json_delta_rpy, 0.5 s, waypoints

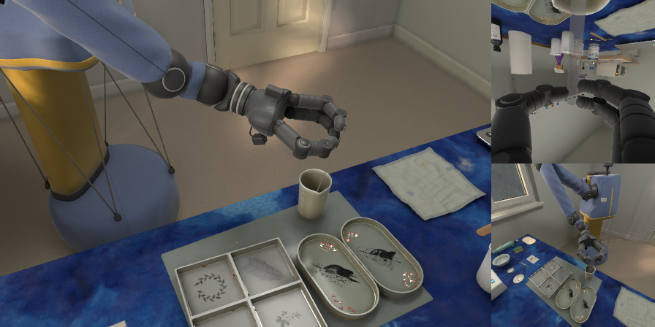R 898 -533 1007, 97 -16 -18, 16 99 0, 12, tips 0 -18 158, 15 16 160, -15 16 160. Camera 882 -1169 1496, -18 72 -67, 97 24 0

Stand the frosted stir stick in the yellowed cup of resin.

{"arm": {"position": {"x": -3.4, "y": -1.1, "z": -50.0}, "rotation": {"roll": -0.4, "pitch": -3.1, "yaw": 0.3}, "grip": 0.00, "thumb": {"thumb_x": 0.0, "thumb_y": 4.2, "thumb_z": -1.8}, "index": {"index_x": 0.0, "index_y": -2.6, "index_z": -1.2}, "middle": {"middle_x": 0.0, "middle_y": -2.7, "middle_z": -1.2}}}
